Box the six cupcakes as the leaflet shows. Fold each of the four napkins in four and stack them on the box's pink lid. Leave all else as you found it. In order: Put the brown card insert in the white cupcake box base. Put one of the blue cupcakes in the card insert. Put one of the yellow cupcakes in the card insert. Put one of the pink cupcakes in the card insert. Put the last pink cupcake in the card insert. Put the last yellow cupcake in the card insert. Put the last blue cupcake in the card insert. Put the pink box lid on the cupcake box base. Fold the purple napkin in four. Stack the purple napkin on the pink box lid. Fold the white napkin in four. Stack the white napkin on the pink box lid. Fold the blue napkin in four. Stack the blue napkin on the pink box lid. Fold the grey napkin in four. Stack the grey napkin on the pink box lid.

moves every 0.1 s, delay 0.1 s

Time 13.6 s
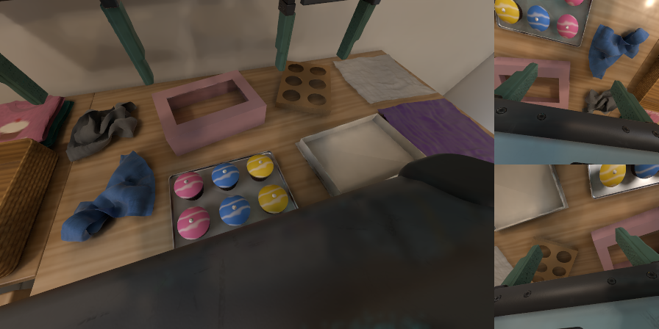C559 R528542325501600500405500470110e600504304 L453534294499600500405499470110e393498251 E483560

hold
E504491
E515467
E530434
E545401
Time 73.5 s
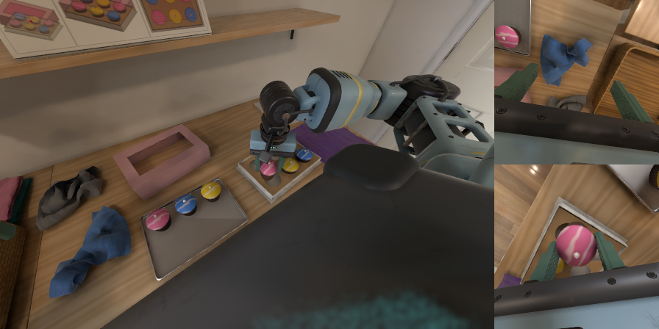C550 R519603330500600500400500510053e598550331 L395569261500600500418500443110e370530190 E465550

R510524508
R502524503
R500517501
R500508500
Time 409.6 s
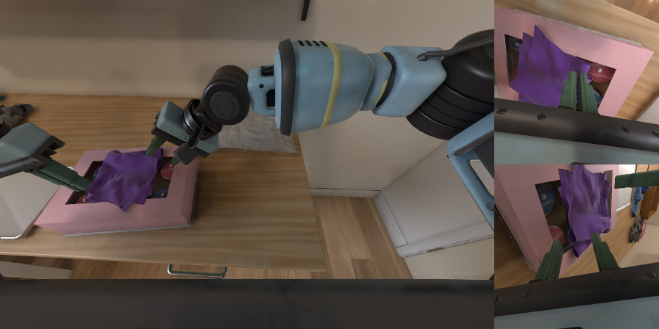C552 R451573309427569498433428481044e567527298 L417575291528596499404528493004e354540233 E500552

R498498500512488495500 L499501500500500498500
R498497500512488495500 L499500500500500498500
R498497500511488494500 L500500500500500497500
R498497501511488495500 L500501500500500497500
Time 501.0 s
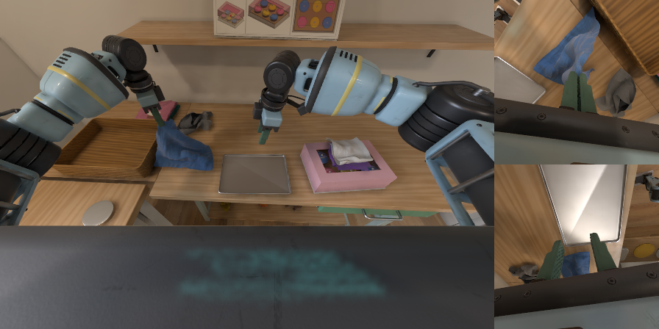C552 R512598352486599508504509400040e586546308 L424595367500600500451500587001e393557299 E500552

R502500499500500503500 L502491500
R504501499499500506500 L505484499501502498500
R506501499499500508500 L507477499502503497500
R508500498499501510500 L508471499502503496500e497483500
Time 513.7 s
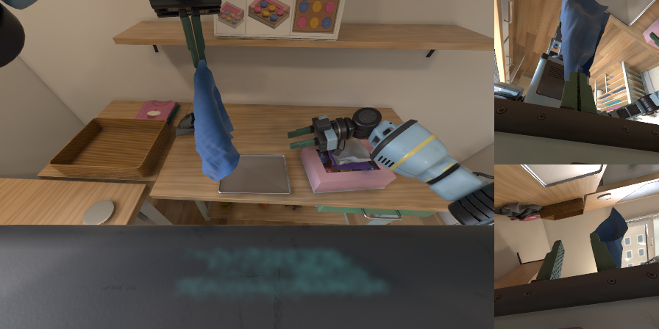C552 R534599348406534501499500400040e620578279 L476536335511588454597500524001e424506301 E500552

L500498494497503499500e499497497
L500500496498501499500e499498499
Le500498499
L499501500
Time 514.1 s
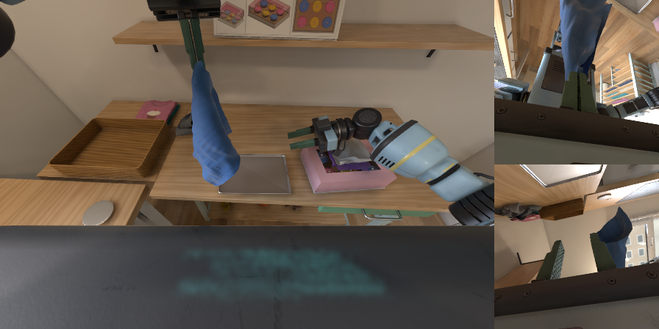C552 R534599348406534501499500400040e620578278 L476536332511586450598500521001e424505300 E500552

hold
L500500500
hold
hold
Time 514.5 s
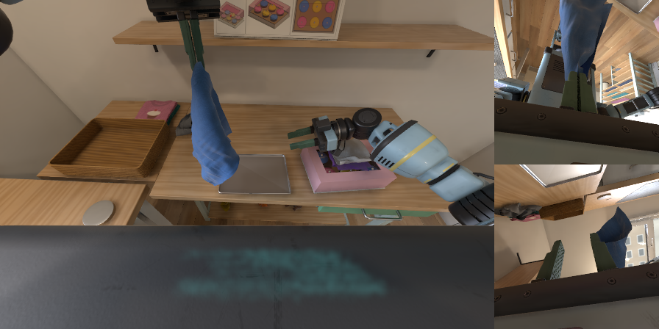C552 R534599348406534501499500400040e620578278 L476536332511586450598500521001e424505300 E500552

hold
R498499500500499501506
R494497499
R489494498500498503500
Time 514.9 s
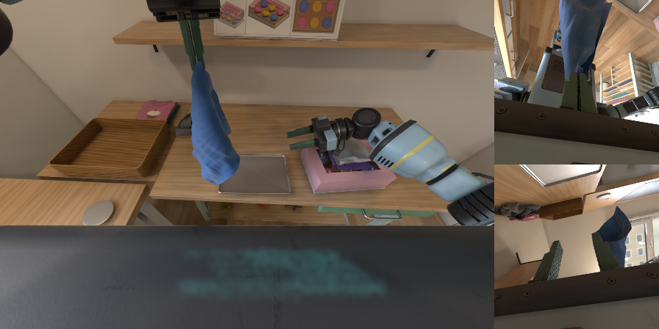C552 R533598348406533500500500400046e619579279 L476536332511586450598500521001e424505300 E500552

R485491498500498504500
R481490497499497505500
R478488496499497506500
R478488497499497506500
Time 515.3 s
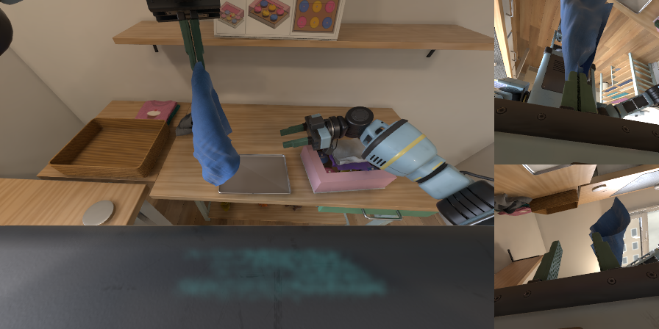C552 R525594346404526496504499400046e616581282 L476536332511586450598500521001e424505300 E500552

R478488497500497506500e489502509
R478487497500496506500
R478487496500496506500
R478488496499497506500
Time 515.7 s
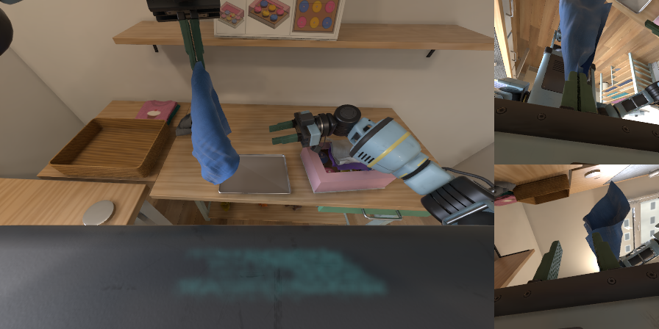C552 R515588345402517490510500400046e610582285 L476536332511586450598500521001e424505300 E500552

R478488497499497506500
R478488497499497506500
R479488497500497505500
R481489497500497505500
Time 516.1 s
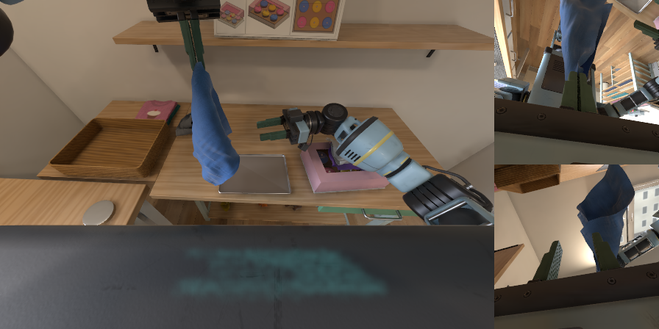C552 R505583344401509486515500401046e604585289 L476536332511586450598500521001e424505300 E500552

R484490497499497505500
R488494498499498503500e493500505
R493496499500499502500
R497498500
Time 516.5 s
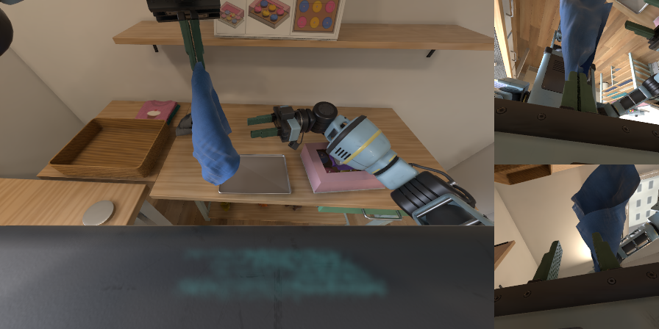C552 R500580343402504482518500402046e600586291 L476536332511586450598500521001e424505300 E500552

hold
hold
hold
R500500500500499500486
R499501500500498501500
